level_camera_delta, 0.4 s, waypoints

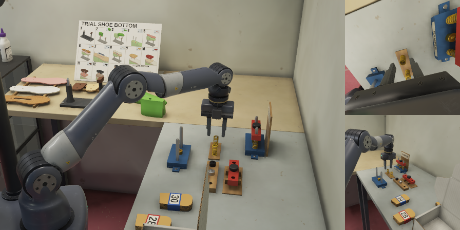R 156 758 1331, -1 100 1, 99 1 -16, 40. Base. Camera 821, 0 46 89, 100 0 0

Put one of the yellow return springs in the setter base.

R500526501500500500491 B500501500
